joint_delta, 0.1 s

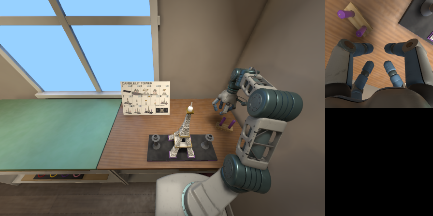R joints 62 -48 23 84 -1 74 -87, 544 -246 210, -1 0 -100, 28 96 0, 39, tips 0 -29 158, 29 0 157, 0 29 157, -29 0 157. Torso joints 579. Base. Head 0 45. Camera 22 163 754, 71 0 -71, 0 -100 0

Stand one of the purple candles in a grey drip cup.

R525518550470513473300501t500500500i501500500m500500500r500500500 B500500500
